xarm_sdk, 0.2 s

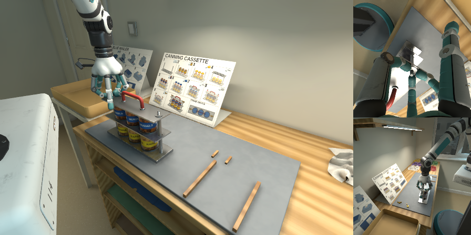R 328 438 990, 0 0 -100, 100 6 0, 17, tips 0 -17 132, 99 -33 140, 10 13 133, -10 13 133, -98 -32 141. Base. Camera 227 -247 1252, 43 76 -48, 87 -49 -1
arm.set_servo_cartesian([327.7, 437.8, 990.4, -180.0, -0.1, 93.3])
arm.set_gripper_position(92)
arm.move_thumb(0.0, -16.9, 132.2)
arm.move_index(99.4, -32.6, 140.3)
arm.move_middle(10.1, 12.6, 132.9)
arm.move_ring(-10.0, 13.5, 132.6)
arm.move_little(-98.0, -32.1, 141.2)
base.move(0.0, 0.0, 0.0)

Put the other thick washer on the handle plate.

arm.set_servo_cartesian([327.7, 437.2, 989.6, -180.0, -0.1, 93.3])
arm.set_gripper_position(14)
arm.move_thumb(0.0, -13.4, 130.2)
arm.move_index(101.4, -33.2, 138.6)
arm.move_middle(7.1, 10.5, 130.9)
arm.move_ring(-8.0, 11.5, 131.6)
arm.move_little(-101.0, -33.2, 139.2)
base.move(-0.1, 0.1, 0.0)
